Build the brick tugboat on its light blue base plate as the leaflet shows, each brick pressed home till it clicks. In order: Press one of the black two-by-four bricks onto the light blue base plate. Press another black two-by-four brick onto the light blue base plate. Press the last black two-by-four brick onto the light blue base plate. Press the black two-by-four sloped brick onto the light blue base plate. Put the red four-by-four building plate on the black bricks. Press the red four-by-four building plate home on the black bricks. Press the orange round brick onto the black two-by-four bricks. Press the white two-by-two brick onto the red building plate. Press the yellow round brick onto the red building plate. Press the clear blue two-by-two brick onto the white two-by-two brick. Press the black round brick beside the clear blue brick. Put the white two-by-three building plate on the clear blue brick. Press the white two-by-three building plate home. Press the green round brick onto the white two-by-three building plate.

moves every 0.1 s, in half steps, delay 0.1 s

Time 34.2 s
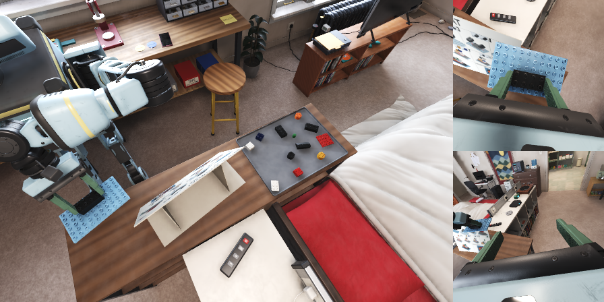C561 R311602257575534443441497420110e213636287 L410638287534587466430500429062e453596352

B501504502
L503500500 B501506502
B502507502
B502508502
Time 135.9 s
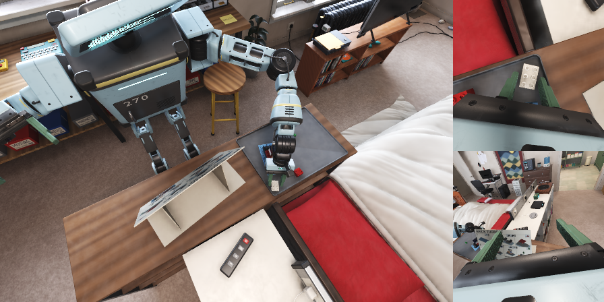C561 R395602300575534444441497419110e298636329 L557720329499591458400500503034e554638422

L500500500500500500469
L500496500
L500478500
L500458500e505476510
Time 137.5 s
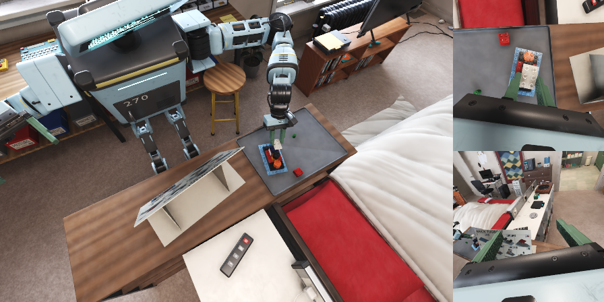C561 R395602300575534444441497419110e298636329 L556692368509590458402500479031e553629466

L499532513501498501500
L500524503
L500516500500500500500
L500508500
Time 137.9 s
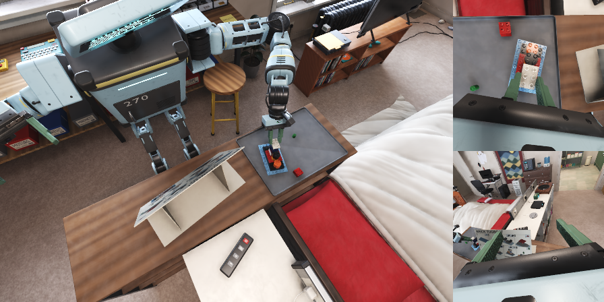C561 R395602300575534444441497419110e298636329 L556697369509591459402500479031e553630467

hold
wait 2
L500506497
L500514497499500499500
L500516500
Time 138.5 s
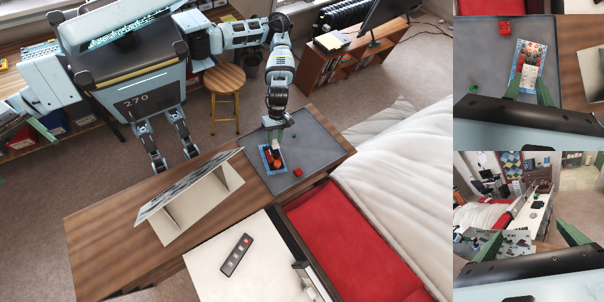C561 R395602300575534444441497419110e298636329 L556699369509590458402500479031e553630466

L500514500
L500512500
L500510500
L501508501
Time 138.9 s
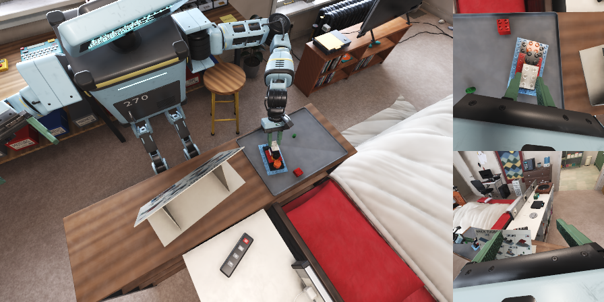C561 R395602300575534444441497419110e298636329 L556701369509590458402500479031e553630466

hold
hold
L501508501503500500510
L501508501503500500509
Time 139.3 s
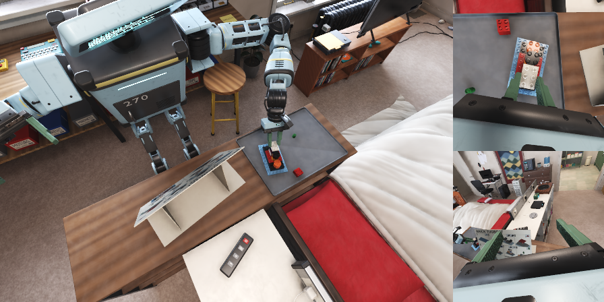C561 R395602300575534444441497419110e298636329 L556701369509590457402500479032e553631466

L500504500
hold
L500498500
L501496496511498502500
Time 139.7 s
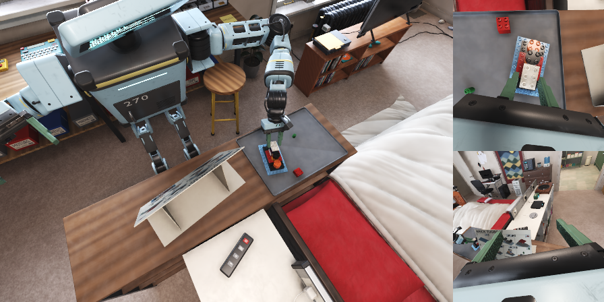C561 R395602300575534444441497419110e298636329 L557702369509590458402500479040e553631466

L503492491523498505500e513488457
L503490491527500506500e513480444
L504490493530500506500e512482443
L503492494530500506500
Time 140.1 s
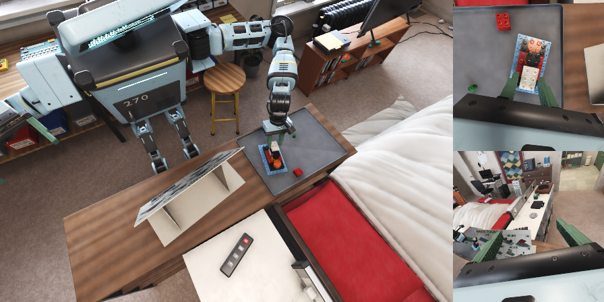C561 R395602300575534444441497419110e298636329 L557701368507595471402500478040e555628458

L501492493530500506500
L503490491530500506500
L503490491526500505500
L501494496516500504500
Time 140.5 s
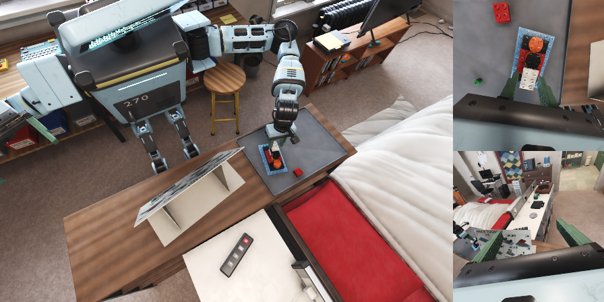C561 R395602300575534444441497419110e297635329 L557699366501600495402500478040e557625442

hold
hold
hold
hold
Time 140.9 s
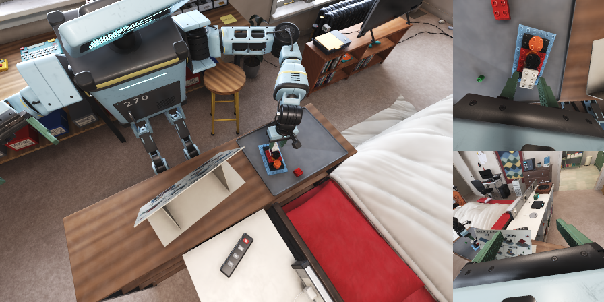C561 R395602300575534444441497419110e297635329 L557698366500600500402499478040e557625440

L500500500500500500473
L500500500
hold
hold
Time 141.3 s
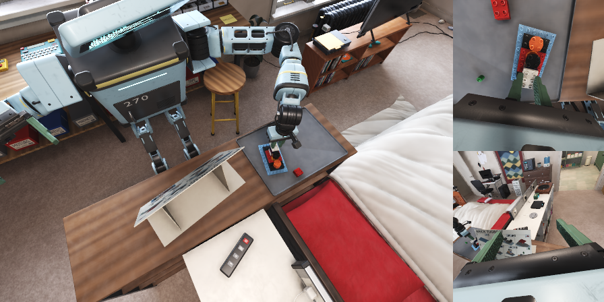C561 R395602300575534444441497419110e298636329 L557698366500600500402499478013e557625440

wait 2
L500502500
L500508500
L500514500
L500518500
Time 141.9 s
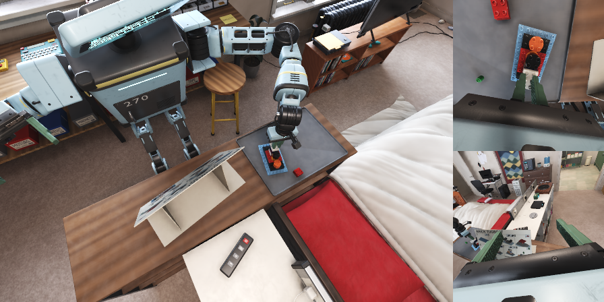C561 R395602300575534444441497419110e298636329 L557700366500600500402500478013e557626440

L500520500
L500526500
L500528500
L500532500504500501500
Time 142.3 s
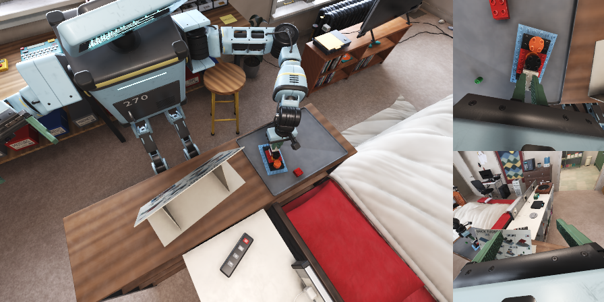C561 R395602300575534444441497419110e298636329 L557701366500600499402500478012e557626440

L500536500
L501536501499500504500
L501536501496500502500
L500536500498500496500
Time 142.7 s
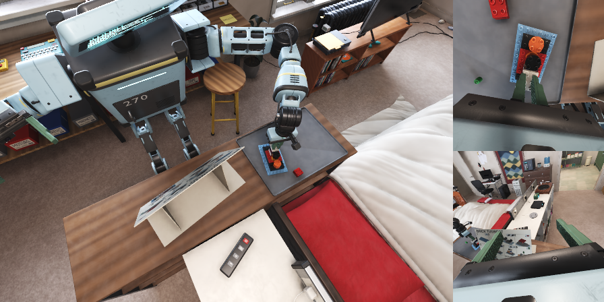C561 R395602300575534444441497419110e298636329 L557701366499600499402498478012e557626440

hold
L500536500
L500536500501500501500
hold
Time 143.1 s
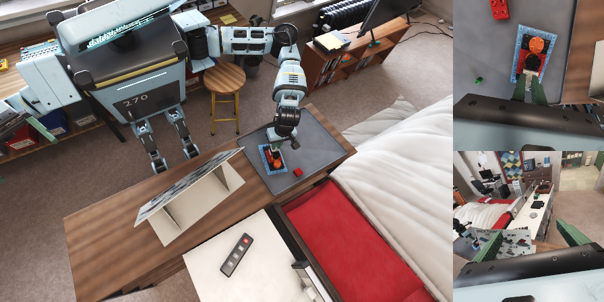C561 R395602300575534444441497419110e298636329 L557701366500600499402500478012e557626440

L500536500501500501500
hold
hold
L500526500
L500514500
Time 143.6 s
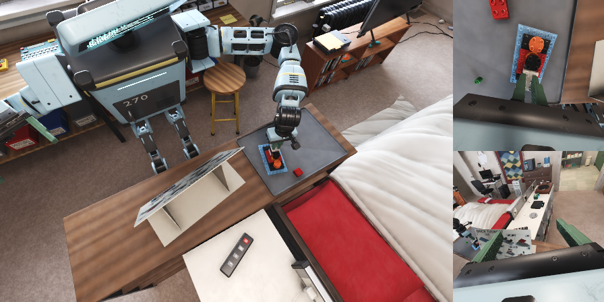C561 R395602300575534444441497419110e298636329 L557701366500600499402500478012e557626440

L500504500
L500490500
L501472501
L505458507499498499500
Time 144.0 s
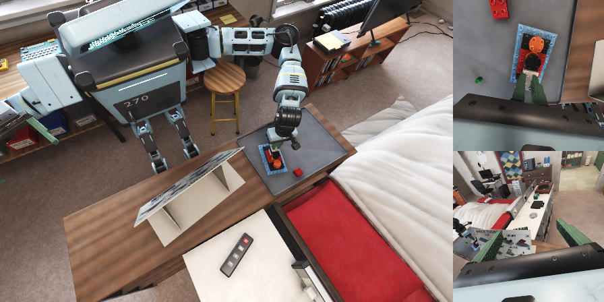C561 R395602300575534444441497419110e297635329 L557699366499600500402499478013e557626441

L521462525494490497500
L537474542489482498500
L543494551484474496500
L542512552481470494500
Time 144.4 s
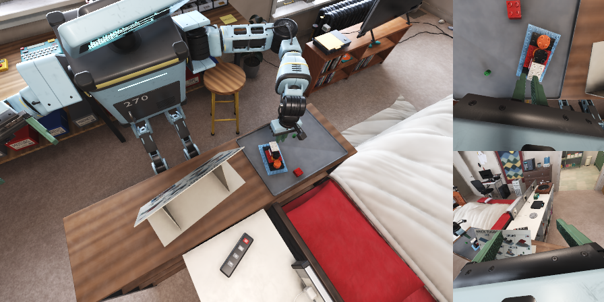C561 R395602300575534444441497419110e298635329 L563692372502600493405500469013e556626454

L537520548483470492500
L536520544483470492500
L537520542484470491500
L537522545483472489500
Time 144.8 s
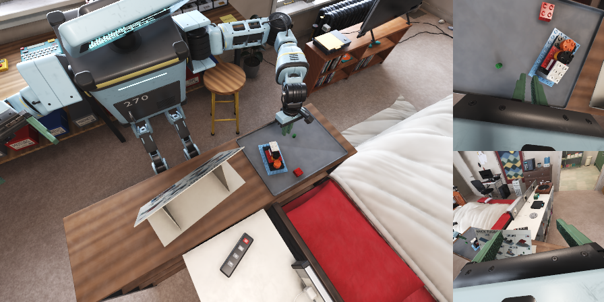C561 R395602300575534444441497419110e298635329 L571696383511598481415499448013e552629469

L537524545484472488500
L540528545487470488500
L541536538487472488500
L541544530488476489500
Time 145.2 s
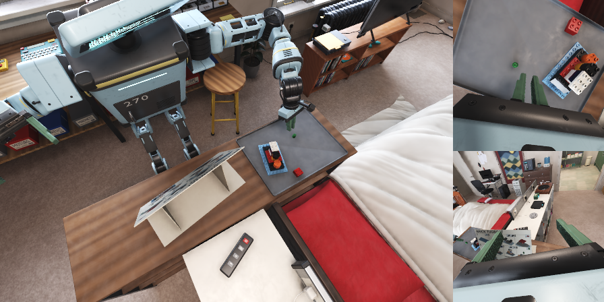C561 R395602300575534444441497419110e297635329 L580701393524594474428500430013e547631479

L530542514493486493500
L517536502
L508522497
L503510497
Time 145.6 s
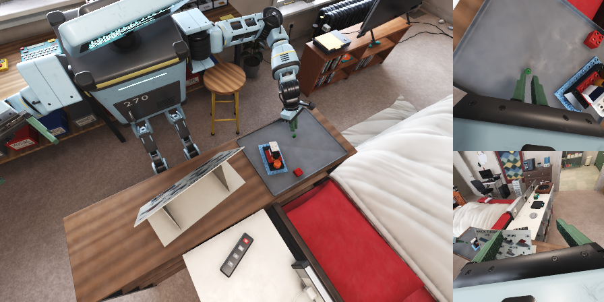C561 R395602300575534444441497419110e297635329 L586710395530591473435499424013e548632479

hold
hold
hold
L504512496500498500519
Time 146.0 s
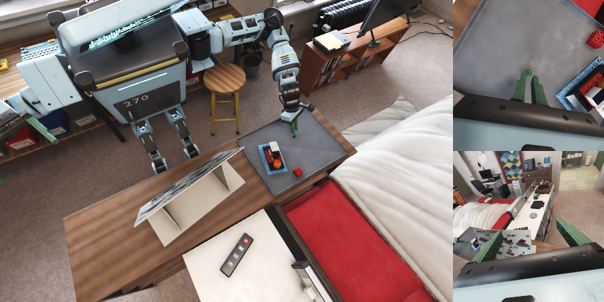C561 R395602300575534444441497419110e297635329 L586710395530591473434499425013e548632478

L510524493501498499500
L512530490
L512528490
L508522491
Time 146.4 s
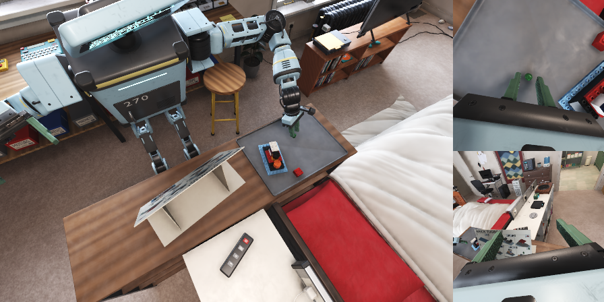C561 R395602300575534444441497419110e297635329 L588716393531591473435500424032e550632474

L505516494
L503508497
hold
L500502500501500501500
